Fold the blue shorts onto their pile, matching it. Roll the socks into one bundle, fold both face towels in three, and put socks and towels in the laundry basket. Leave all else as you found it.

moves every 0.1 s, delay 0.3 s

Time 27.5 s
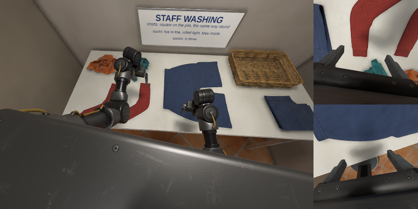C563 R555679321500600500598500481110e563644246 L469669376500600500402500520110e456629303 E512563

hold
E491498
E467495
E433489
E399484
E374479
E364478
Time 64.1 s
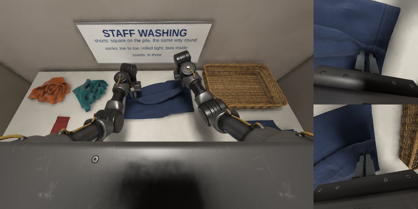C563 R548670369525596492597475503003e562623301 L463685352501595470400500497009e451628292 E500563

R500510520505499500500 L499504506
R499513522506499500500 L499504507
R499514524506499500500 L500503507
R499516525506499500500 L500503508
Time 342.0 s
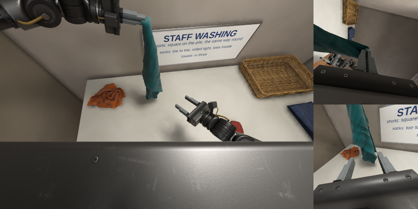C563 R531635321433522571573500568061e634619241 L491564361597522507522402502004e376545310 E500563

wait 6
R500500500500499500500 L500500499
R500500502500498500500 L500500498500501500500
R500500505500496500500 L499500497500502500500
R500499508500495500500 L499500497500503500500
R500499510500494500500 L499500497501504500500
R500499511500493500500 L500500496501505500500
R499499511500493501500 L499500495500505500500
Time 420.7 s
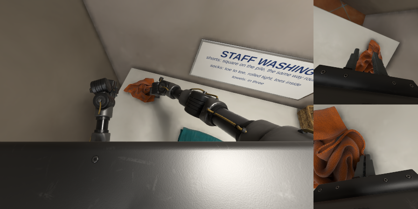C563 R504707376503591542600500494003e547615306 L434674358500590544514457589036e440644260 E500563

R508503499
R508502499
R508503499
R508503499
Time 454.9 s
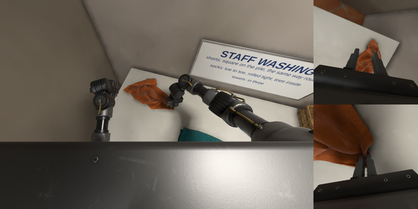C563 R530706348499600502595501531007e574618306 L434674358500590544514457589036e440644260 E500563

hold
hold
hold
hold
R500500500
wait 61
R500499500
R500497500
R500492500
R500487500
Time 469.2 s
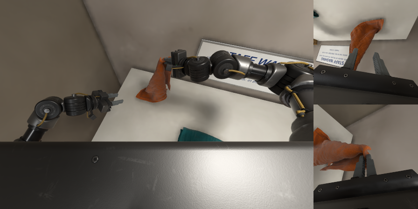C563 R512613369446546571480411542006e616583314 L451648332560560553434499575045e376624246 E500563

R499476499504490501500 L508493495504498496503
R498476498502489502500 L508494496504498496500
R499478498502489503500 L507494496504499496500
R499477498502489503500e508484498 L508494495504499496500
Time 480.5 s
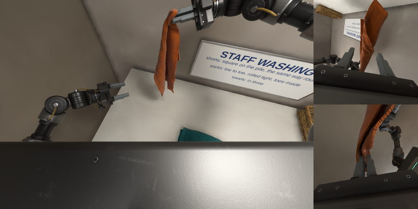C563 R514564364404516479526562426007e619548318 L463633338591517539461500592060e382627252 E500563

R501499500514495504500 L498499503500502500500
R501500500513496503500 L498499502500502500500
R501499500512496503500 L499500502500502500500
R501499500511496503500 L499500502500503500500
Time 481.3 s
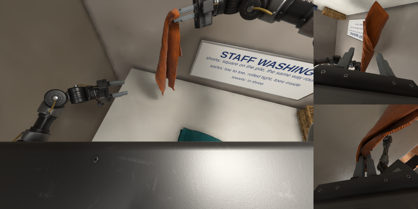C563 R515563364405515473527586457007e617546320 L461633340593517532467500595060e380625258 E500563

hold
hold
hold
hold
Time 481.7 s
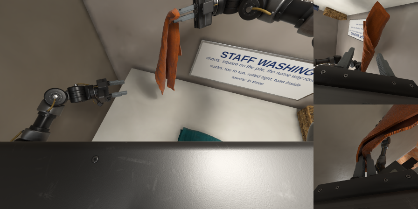C563 R515563364405515472526588460007e616546320 L461633340593517532468500595060e380625258 E500563

hold
hold
hold
hold
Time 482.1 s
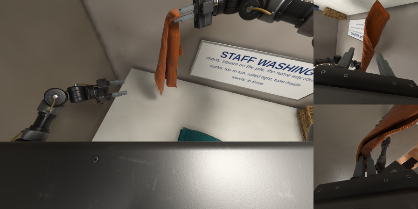C563 R515563364405515472526588460007e617546320 L461633340593517532467500595060e380625258 E500563

hold
hold
hold
hold
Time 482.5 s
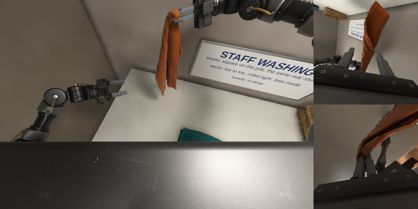C563 R515563364405515472526588460007e616546320 L461633340593517532467500595060e380625258 E500563

hold
hold
hold
hold
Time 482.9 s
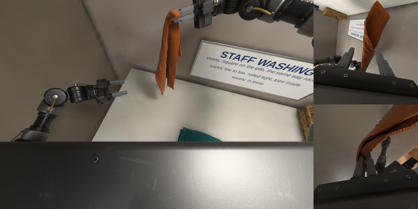C563 R515563364405515472526588460007e616546320 L461633340593517532467500595060e380625258 E500563

hold
hold
hold
hold
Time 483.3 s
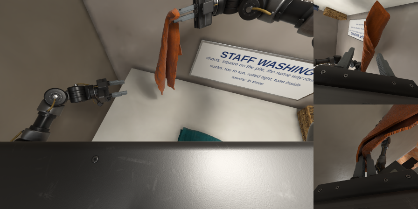C563 R515563364405515472526588460007e616546320 L461633340593517532467500595060e380625258 E500563

hold
hold
hold
hold
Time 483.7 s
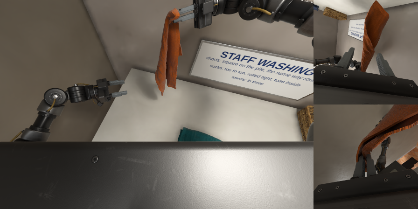C563 R515563364405515472526588460007e616546320 L461633340593517532467500595060e380625258 E500563

hold
hold
hold
hold
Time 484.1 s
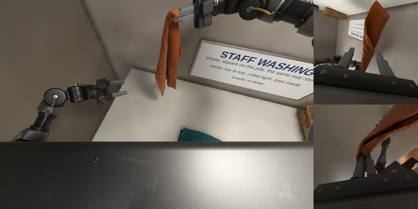C563 R515563364405515472526588460007e616546320 L461633340593517532467500595060e380625258 E500563

hold
hold
hold
hold
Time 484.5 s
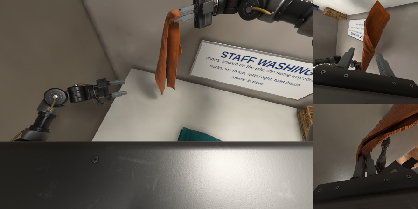C563 R515563364405515472526588460007e616546320 L461633340593517532467500595060e380625258 E500563

hold
hold
hold
hold
hold
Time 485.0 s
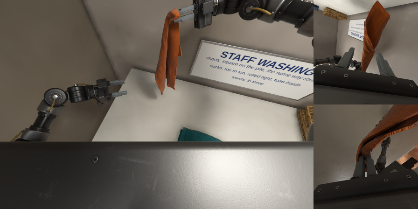C563 R515563364405515472526588460007e616546320 L461633340593517532467500595060e380625258 E500563

hold
hold
hold
hold
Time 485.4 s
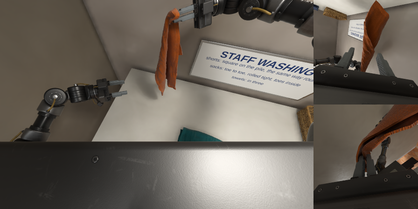C563 R515563364405515472526588460007e616546320 L461633340593517532467500595060e380625258 E500563

hold
hold
hold
R500500500501503501500 L503500499501499500500
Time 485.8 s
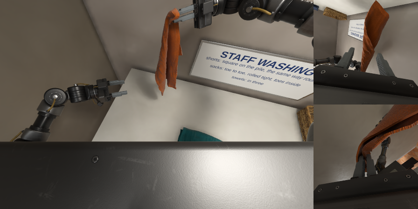C563 R515563364405515472526588460007e616546320 L461633340593517532467500595060e380625258 E500563

R500500501501505501500 L505500499501498500500
R501499502500508501500 L507500498500497500500
R501499502500509500500 L507499498500496500500e506510493
R500499502500510500500 L507500497500496500500
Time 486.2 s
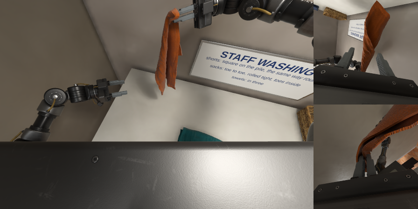C563 R515563364404515474525588460007e618546319 L462633340593517533467499594060e381626257 E500563

R500499502500510500500 L508500497500496499497
R500499503500511500500 L509500498500495499497
R500500503500511500500 L509500498500495500500
R501500503501512500500 L510500497500495500500
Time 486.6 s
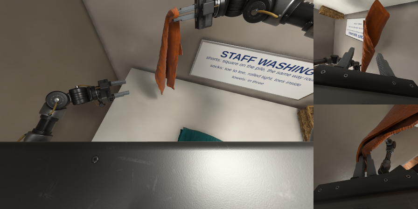C563 R515562365402515486520588457007e622546316 L464632339591517537462499593060e383628254 E500563

R501500503500513501500 L511500497500495500500
R501500503500514501500 L511500497500494500500
R500500503500514500500 L511499497500494500500
R500499504500515500500e509496492 L511500496500494500500
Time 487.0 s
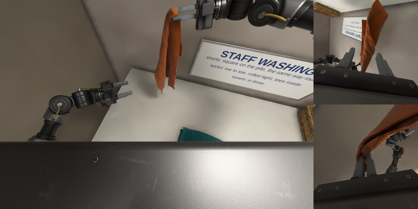C563 R515562366401515501513588455007e627546313 L468632339589516543456500590057e387631250 E500563

R500499504500515500500 L512500496500494500500
R500500504500516500500 L512500496500493500500
R501499504500516500500 L513499497500493500500
R501499504500516501500 L513500496500493500500
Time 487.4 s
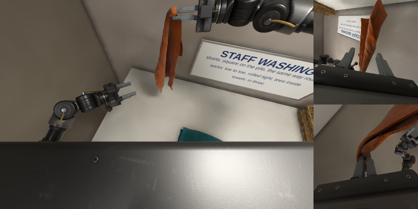C563 R515562368403515520504588453007e630545310 L472632337585517550449500586057e392634246 E500563

R501499504500516501500 L513500496500493500497
R500500504500517500500 L513500496500493500497
R500500504500517500500 L513499496500493500500
R500500504500517500500 L513500496500493500500
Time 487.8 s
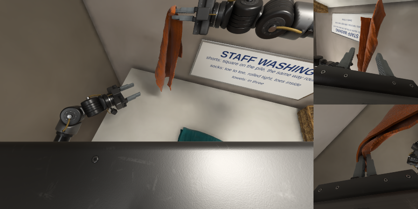C563 R515562370409515540494588453007e632546308 L477632336580517558442500581057e398638241 E500563

R500500504500517500500 L513500496500493500500
R500499504500517500500 L513500496500493500500
R500499504500517500500e488494510 L512499497500493500500
R501500505500517500500e486492511 L512500496500493500500
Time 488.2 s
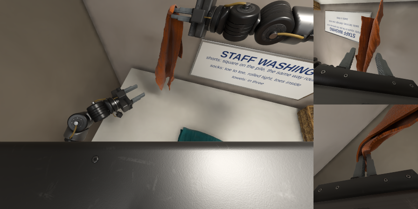C563 R515563371420515559484588455007e630545310 L482632335574517565434500575054e408642235 E500563

R501500504500516500500e482491513 L512500496500493500500
R501500504500516500500e480491514 L512500496500493500500
R500499504500516500500e478487514 L512500497500493500500
R500500504500515500500e475484515 L512500496500493500500
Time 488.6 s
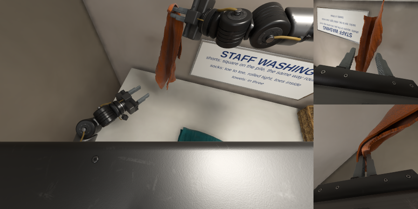C563 R516562373435515575474588460007e625543314 L487632334568517571428500569054e418644229 E500563

R500500504500515500500e470476515 L511500496500493500500
R501501503500514500500e464468516 L510500496500494500500
R500501502500514500500 L510500497500495500497
R500501503500512500500 L508499497500495500500
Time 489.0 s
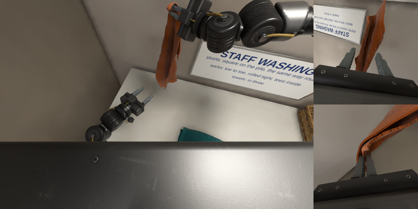C563 R516563374451515586467588466007e616537319 L491632332561517577422500562054e431645221 E500563

R501500504500511499500 L507500497500495500500
R500501504500510500500e419454507 L506500497500496500500
R500499504500511500500e402436493 L508500498500496500500
R502496505501511500500e408437482 L506499498500496500500
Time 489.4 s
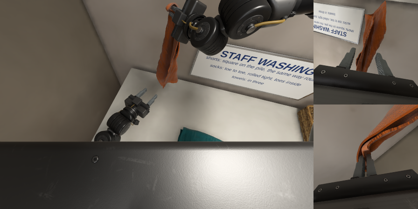C563 R516563375466515593461588472007e596522324 L495632331555517582417500556051e442644216 E500563

R504495504e441461483 L503499498e503499496
Re476485492 Le484503503
R504502502499503500500e485492495 L503500500500500500500e479503506
R503503504499505499500e464484487 L506501501500498500500e493501501
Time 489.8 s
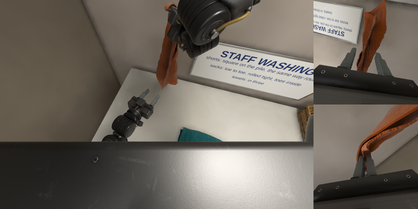C563 R515562376476514596458588477007e566503320 L498632330551517584414500552051e450642212 E500563

R502501503500508499500e447480481 L506501499500497500500
R500498501500509499500e449484480 L504500497500497500500
R499497499500508500500 L502499496500497499500
hold
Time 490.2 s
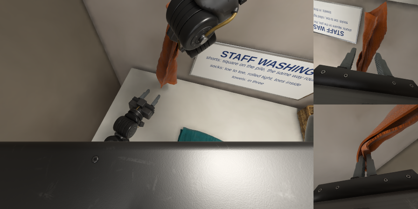C563 R516563376481515597458588478007e554498315 L498632330550517585414500550051e445643212 E500563

hold
hold
hold
hold
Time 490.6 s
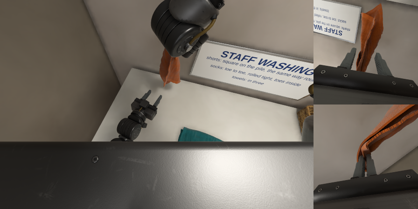C563 R517562377489515598456588482007e547496313 L500632330547516587412500548051e450642211 E500563

hold
R498499499 L499499498
R499499499 L500499498
hold
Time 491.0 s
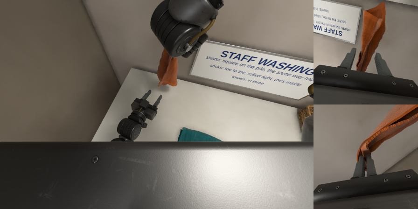C563 R516562377489515598456588482007e547496313 L500632330547517587412500547051e449642211 E500563

R499499499
hold
R499499499501500500500
hold
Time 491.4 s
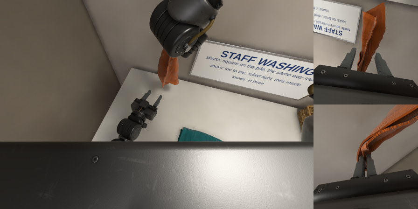C563 R516562377490515598456588482007e546496312 L500632329547517587412500547051e449642210 E500563

L500500500
hold
hold
hold
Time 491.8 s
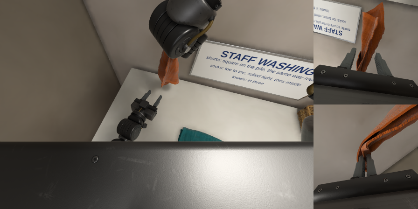C563 R516562377489515598456588482007e546496313 L500632329547516587412501548051e449642210 E500563

hold
hold
hold
hold
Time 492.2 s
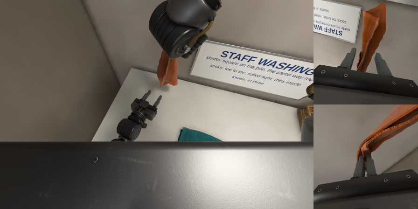C563 R516562377489515598456588482007e545496312 L500632329547516587412500548051e449642210 E500563

hold
hold
hold
hold
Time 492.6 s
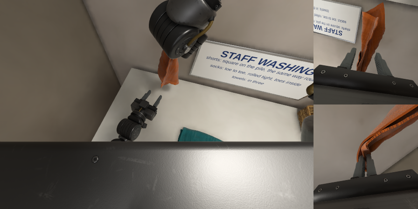C563 R516562377489515598456588482007e545496312 L500632329547516587412500548051e449642210 E500563

hold
hold
hold
hold
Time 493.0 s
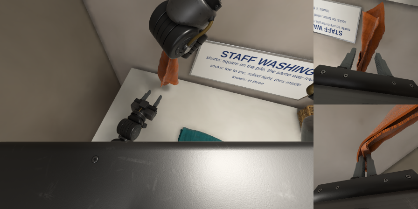C563 R516562377489515598456588482007e545496312 L500632329547516587412500548051e449642210 E500563

hold
hold
hold
hold
